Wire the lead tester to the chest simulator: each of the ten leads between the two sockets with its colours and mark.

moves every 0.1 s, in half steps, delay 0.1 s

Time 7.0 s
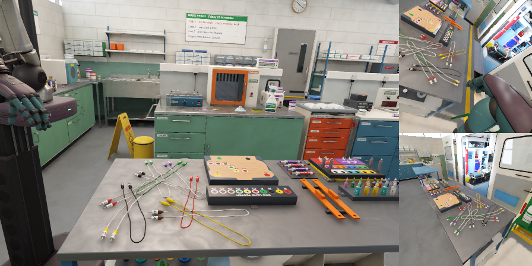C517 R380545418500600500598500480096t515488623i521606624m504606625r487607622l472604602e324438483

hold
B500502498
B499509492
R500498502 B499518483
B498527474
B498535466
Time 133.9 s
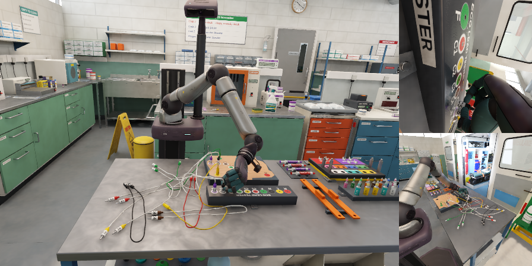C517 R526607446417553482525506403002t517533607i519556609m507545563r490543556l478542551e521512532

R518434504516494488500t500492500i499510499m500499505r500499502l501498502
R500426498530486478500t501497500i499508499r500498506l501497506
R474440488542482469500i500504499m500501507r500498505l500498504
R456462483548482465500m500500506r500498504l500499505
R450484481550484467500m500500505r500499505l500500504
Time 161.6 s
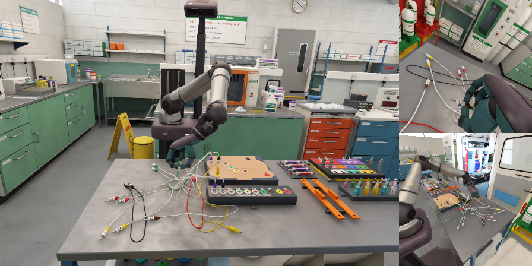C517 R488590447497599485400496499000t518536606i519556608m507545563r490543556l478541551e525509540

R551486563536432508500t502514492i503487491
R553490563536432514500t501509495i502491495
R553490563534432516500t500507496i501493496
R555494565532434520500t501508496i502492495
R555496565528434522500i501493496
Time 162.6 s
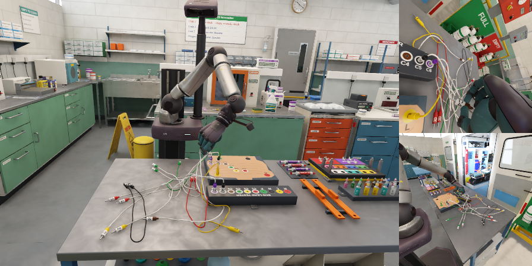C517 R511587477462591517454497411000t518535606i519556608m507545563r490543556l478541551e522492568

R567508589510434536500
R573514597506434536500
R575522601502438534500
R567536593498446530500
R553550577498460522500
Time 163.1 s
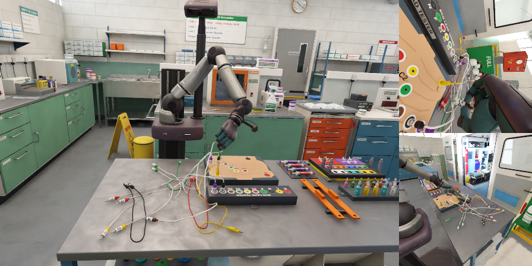C517 R526589497435575495505498400000t518535606i519556608m507545563r490543556l478541551e522491587

R533554550498474514500
R516550526
R504532510
R500516504
hold
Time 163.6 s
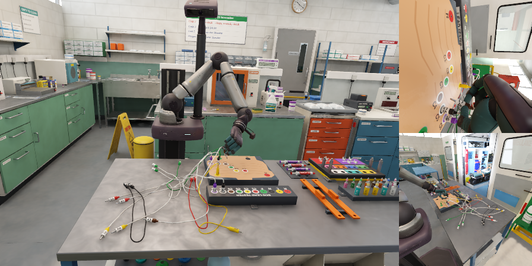C517 R533599507429567480525498403000t518535606i519556608m507545563r490543556l478541551e528498596

hold
hold
R500502500498500508500
R502508500498500518500
R504512500498498528500
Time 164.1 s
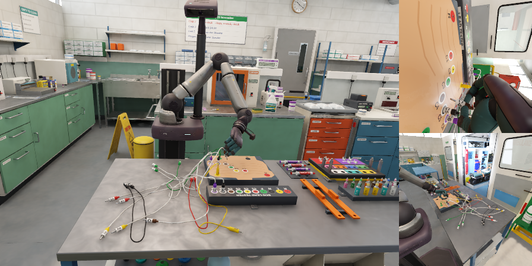C517 R533600507427566480525498403000t518535606i519556608m507545563r490543556l478541551e530501596

R502512502498498530500
R502510502496500528500
R502510502496500522500
R500510500498500514500
R498510502
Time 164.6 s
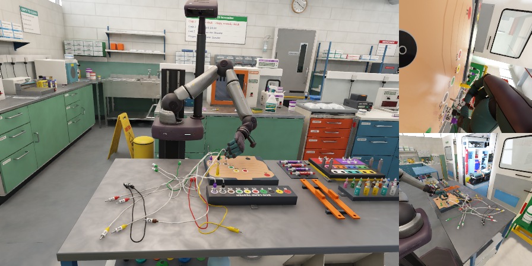C517 R534602507416550479525501403000t518535606i519556608m507545563r490543556l478541551e536508596

R498508502500500502500
R498508502
R498508502
R498508502t500507497i502492496
hold
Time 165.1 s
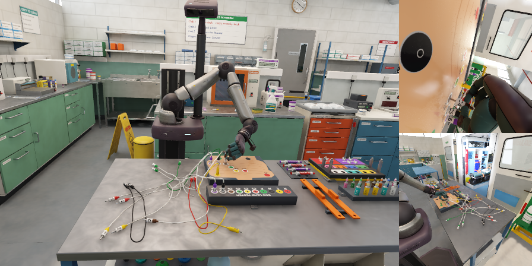C517 R534604507415547478525501403000t518535606i519556608m507545563r490543556l478541551e538510596

hold
R498500502t500508496i501491495
Rt500510495i501490493
Rt501511494i502488492
Rt502515492i503485490
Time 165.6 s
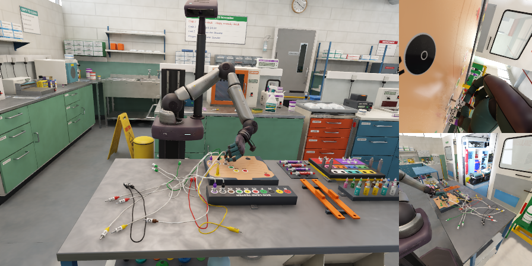C517 R534604507415548478525501403000t517536606i519556609m507545563r490543556l478541551e538511596

R502500504t502518489i504483487
R504500504t502514492i503486490
R504502504t501511494i502488492
R502506504t502514493i503486491
R500508504t502516490i502483488
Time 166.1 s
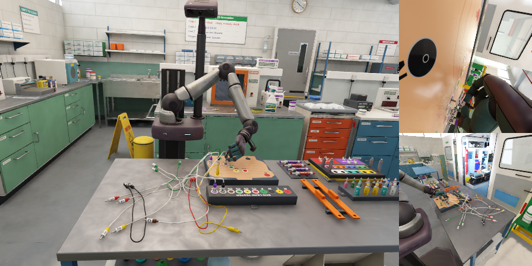C517 R534604507415547478525501403000t517536606i520556609m507545563r490543556l478541551e538511596

R498512506t503518489i501481486
R498512506502500496500t504520487i504479484
R498516506502500492500t505522486i505477482
R498516506502500490500t505523485i505476481
R498518506504500490500i506476481
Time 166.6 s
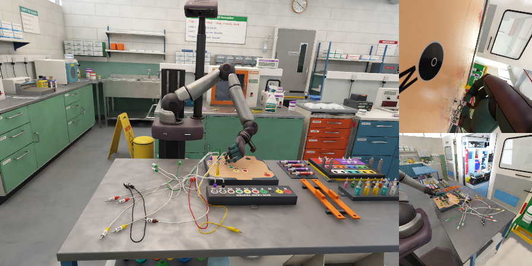C517 R534606507415549479525501403000t516537606i518556609m507545563r490543556l478541551e539512596

R498520506504500492500
R498522506
hold
hold
hold
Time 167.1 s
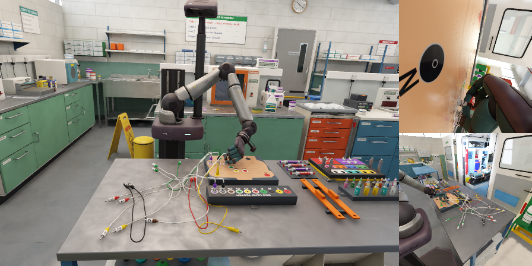C517 R534608507418553479525501403000t515537606i518557609m507545563r490543556l478541551e538511595

R500506502t506519488i505479485
R500500500t505515491i504483488m500501499r499500499l500501500
R500494498t504511494i503487491
R500490500t503508496i502490494
Rt503507497i502492495
Rt501506497i501493496m500500501
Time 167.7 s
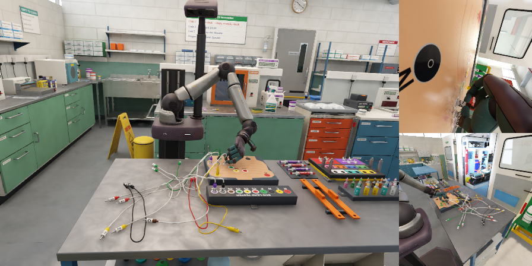C517 R535608507418553480525502403000t516536606i518556609m507546562r489543555l478542550e538511595

Rt501505497i501494496
Rt500504498i501495497
Rr500500501l501499501
R498496502t500503498i501497498
R500494502t500501499i500499499r500499500l500500501
R504488502t500499500i500501500r500500499l500501499
R514474504t500497501i499503500
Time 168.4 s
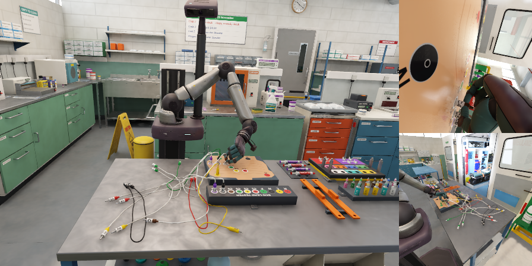C517 R535607507418553480525502403001t517535606i519557609m507546563r490543556l478542551e538510595

R522454504t500495501i499505500
R512430490504502496500t500491501i499509499m500499505r500500503l501498503
R492412468510504490500t500496499i499507499m500498507r500499504l501498506
R453422435518508484500m500498507r500498507l501497505
R425446409524510478500i500501500m500500506r500499503l501499505
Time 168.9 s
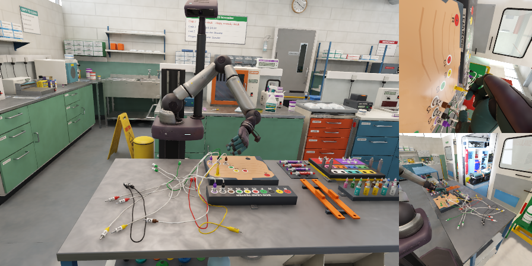C517 R537594504420557483524504403012t517527607i517565608m507544568r490542559l478540554e532502593

R403468393528514472500m500500505r500500502l501499504
R399480389530518466500r500500502
R399486391528520462500l500500502
R403490393525522460500r500500502
R405492397521524458500r500500502
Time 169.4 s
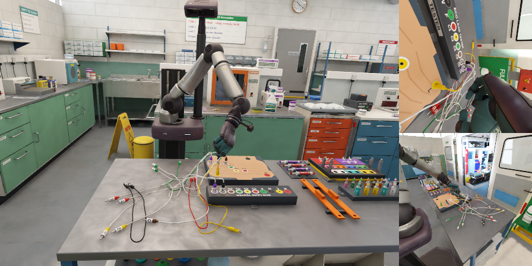C517 R516588478437577510513524404011t517528606i518566608m507543574r490541564l478539559e514487565

R405494399517526456500
R401496399509530454500
R395500397501532452500r500499501
R393504395493532450500
R391510395485530450500r500499501
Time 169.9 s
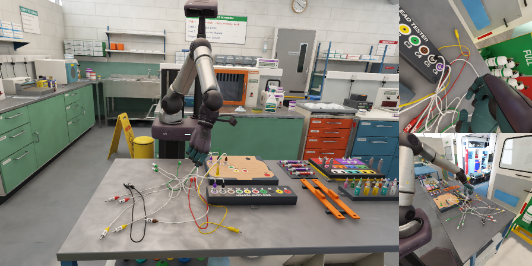C517 R496589454472592527501529404011t517528606i518566608m507544574r490541566l478539559e497486542

R391516395477528450500
R391522397471526454500
R393532401467524458500
R399542405466522462500
R407554413468516466500
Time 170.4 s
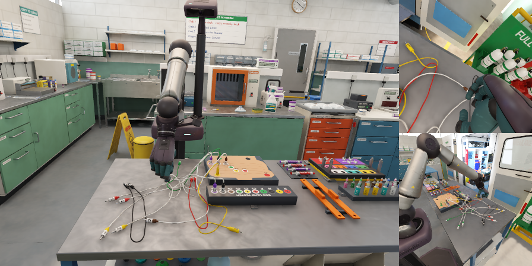C517 R477594432507599513491514401011t517528606i518566608m507544574r490540566l478539559e479489529

R419564423472512472500
R433570439476510480500
R451572455482508486500
R470564472488504490500
R484554486
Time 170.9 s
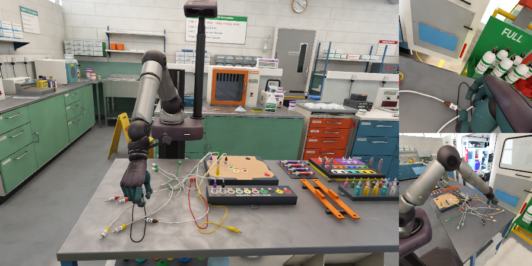C517 R462609415526596493483498401011t517528606i518566608m507544574r490540566l478539559e450504514

R494532496
R500516500
hold
hold
hold
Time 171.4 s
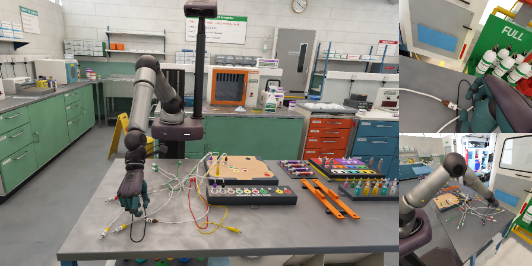C517 R461613414527596492483497401011t517528606i518566608m507544574r490540566l478539559e446507512

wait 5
R514510498
R526520494500498500500
R534534492500496500500
R528538494
R518538498
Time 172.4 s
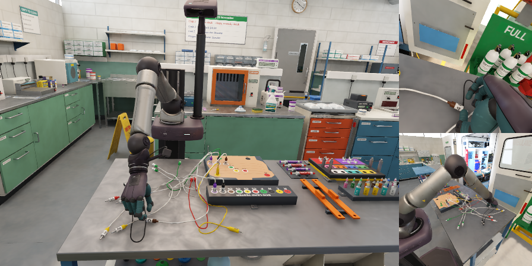C517 R465617413527596493484497401011t517528606i518566608m507544574r490540566l478539559e448509510

R510530500500498500500
R502518500
hold
Rt500500501
hold
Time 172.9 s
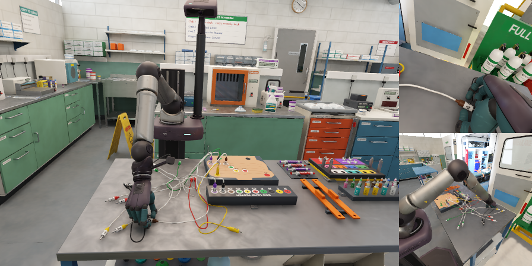C517 R468622412527596493486497401011t518528606i518566608m507544574r490540566l478539559e448513508

hold
Rt500504501i501495500
hold
Ri500495500
Rt499503500i500495500
Ri500495500
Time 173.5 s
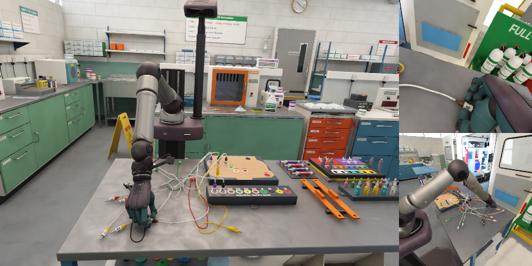C517 R468622412527596493486497401006t518531606i518561608m507544574r490540566l478539559e448513508

Rt499499500i501495500
Rt499497501i500495500
Rt500501500i501498499
Rt500506499i501496497m500500498r500500498l501500498
Rt500510497i501493495m500500497r500500497
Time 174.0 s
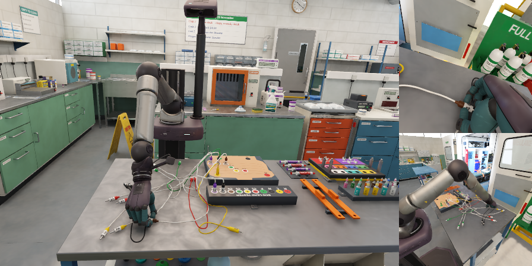C517 R468622412527596493486497401003t518531606i519555608m507544574r490540566l478539559e448513508

Rt500510496i501491495m500500497l501500497
Rm500500497r500500497
Rm500500497r500500497l501500498
Rm500500497l501500498
Rm500500497r500500497l500500498
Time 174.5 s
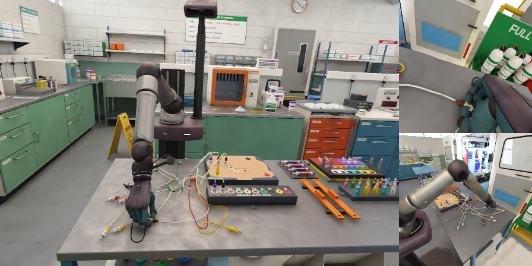C517 R468622412527596493486497401000t518535605i519555607m507544569r490540562l479539556e448513508

hold
Rm500500497r500501497l500500498
hold
R502498506500506500500m500500497r500501498l500501498
R510488512500518500500
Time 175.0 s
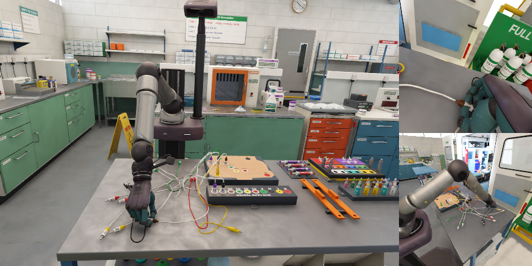C517 R468622412527596493486497401000t518535605i519555607m507544565r490540558l479539553e448513508

R518482520500530500500
R522480526500540500500t501509496i502490495m500501499r500501499l500501499
R522486528500544500500t501507497i502492496
R520490526500548500500t501508496i502491495l500501499
R518492526500548500500t501509496i502490495r499501499
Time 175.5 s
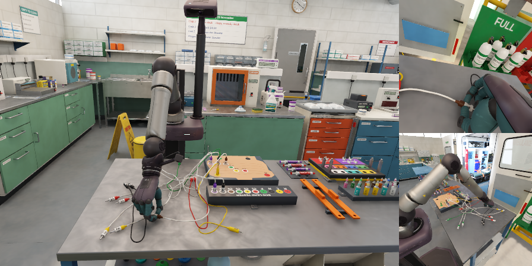C517 R471620416525596488464497407000t518535606i519555608m507545563r490541557l478541551e468507510

R518494524498548500500
R518494524500548502500r499501499
R518494522500548502500
R518492520500546502500
R518494520498546502500
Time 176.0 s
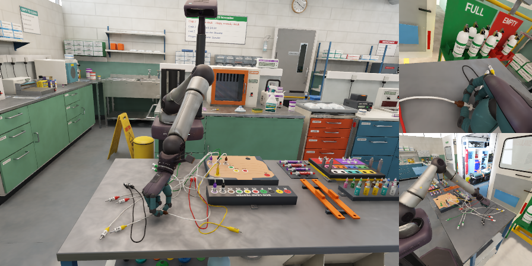C517 R475620421519596480433498426000t518534606i522554608m507545563r489543556l478542551e509516518

R518496522498548502500
R518498522500548500500
R516498524500548500500
R514498524500548500500t502509495i498492495r500501500
R516500526500546502500t502508496i498493496e534582524
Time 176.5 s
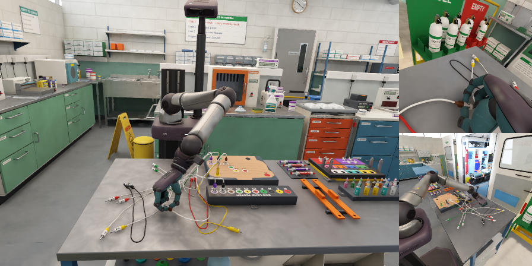C517 R479619425510596474411497455000t517534607i522554608m507545563r489543556l478542551e533539529

R516502526500548500500t502504498i499496498
R516504528500546500500
R516506530500546500500t501505497
R516510528500540500500t500504498
R514516524500532500500r500500501
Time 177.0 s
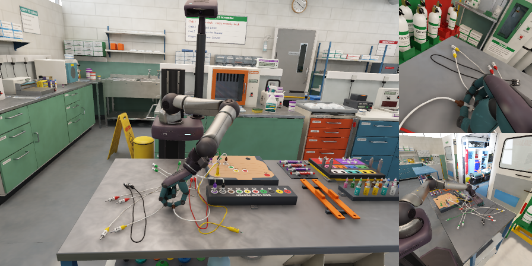C517 R483619431500596472401497490001t519534606i519555609m507545563r490543556l478542551e538553534

R510514518500522500500i500495497m500500501l501500501
hold
hold
R498500502
hold
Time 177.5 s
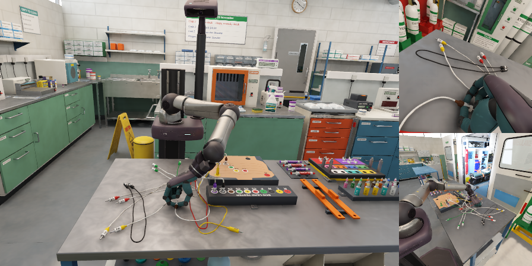C517 R485622434495596473400496506001t518534606i519555609m507545564r490543557l478542552e539557534

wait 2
Rt500503499i501496498
Rt500501499i500499499
Rt500499500i500501500
Rt500496501i499503500
Rt500494501i499505499
Rt500491501i499511498m500499505r500500502l500500502
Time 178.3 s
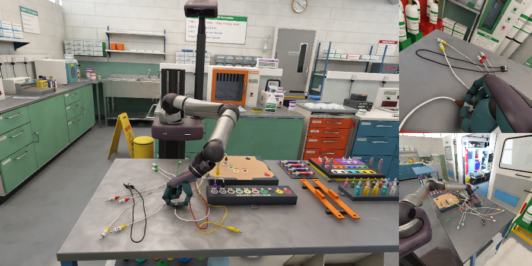C517 R485622434495596473400496506004t518532607i518558609m507545564r490543557l478542552e539557534

Rt499497499i499508499m500499507r500497504l500500503
Rt499500499m499499507r500499504l500499503
Ri500500501m499500505r500497504l501497504
Ri500499500m500500504r500498504l501498504
Rl501499504
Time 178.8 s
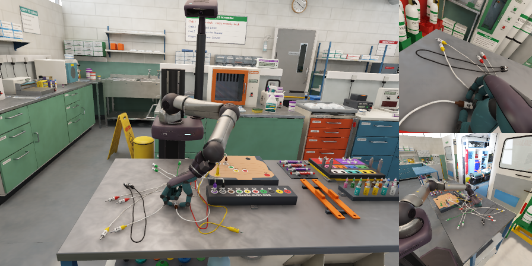C517 R485622434495596473400496506012t518528606i517566608m506543572r490541561l478540555e539557534

Rr500500502l500500502
Rr500501502l500500502
Rl500500501
hold
hold
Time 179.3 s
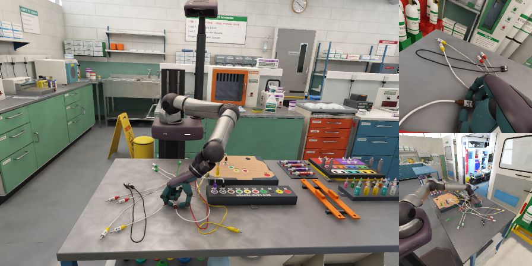C517 R485622434495596473400496506011t517528606i517566608m507543574r490540566l478539560e539557534

R498486502500494498500
R496476500500486494500
R496472500498472490500
R494478500498460486500e500440508
R494484500500452484500e492426504
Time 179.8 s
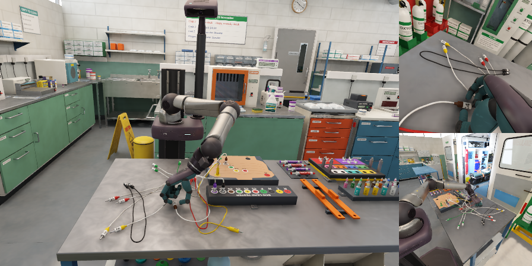C517 R485619434502596472400500495011t517528606i517566608m507543574r490540566l478539560e539549535

R492486500500450484500
R492488500502452484500
R494490500502454486500
R494492498502454488500
R494492498504454488500
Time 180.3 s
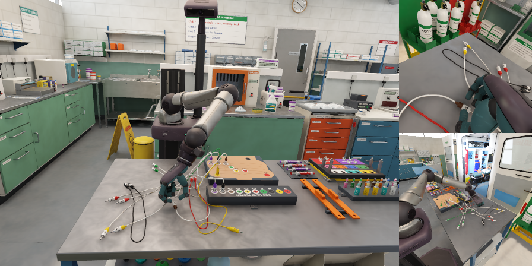C517 R485616434521595478408512462011t517528606i517566608m507543574r490540566l478539560e534532533

R494492498504454488500
R494492498504456490500e414426465
R496492496504454490500e412438465
R496492496506450492500e408448465
R496490496506446492500
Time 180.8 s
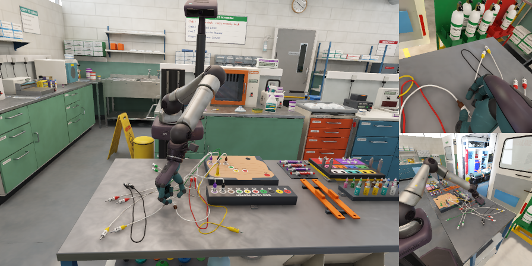C517 R485615433535593491428520433011t517528606i517566608m507543574r490540566l478539560e516513526

R496490496506442492500
R498488494504436494500
R498488492504432494500
R498490492502428496500e426504465
R498490494500426496500e436514465
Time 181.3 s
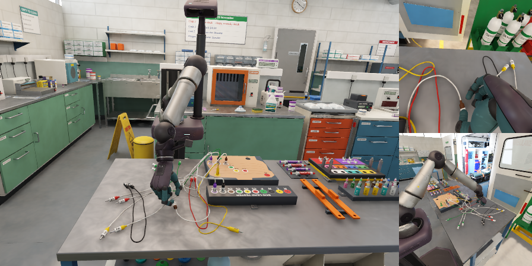C517 R485613432539591513467527410011t517528606i517566608m507543574r490540566l478539560e494504518

R500490494498426496500
R500490494496426496500
R500490494492426494500
R500490494490426494500
R500490494488426492500
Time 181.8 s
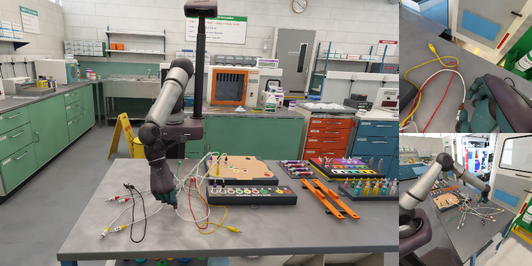C517 R485611431527591532528525407011t517528606i517566608m507543574r490540566l478539560e478509510

R500490494488428490500
R500492494488428486500e456556465
R500492494488430484500
R500496492488432482500
R500498490490434480500
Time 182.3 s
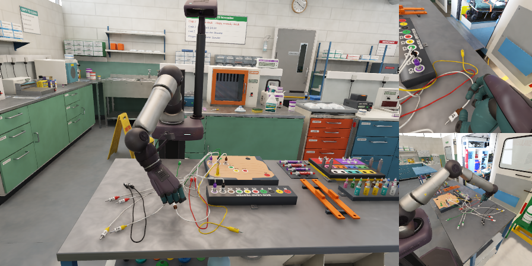C517 R485609429516592536572514432011t517528606i517566608m507543574r490540566l478539560e470517504

R498502492492442482500
R498506494494450484500
R498508498496460486500
R498510498498470490500
R500516500500482494500
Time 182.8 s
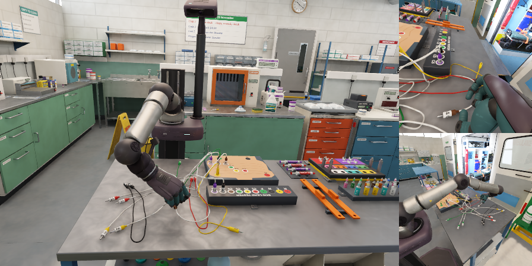C517 R485610427513592536595499469011t517528606i517566608m507543574r490540566l478539560e462535497

R500522500500492496500
R500520502
hold
R498502504500500500500
hold
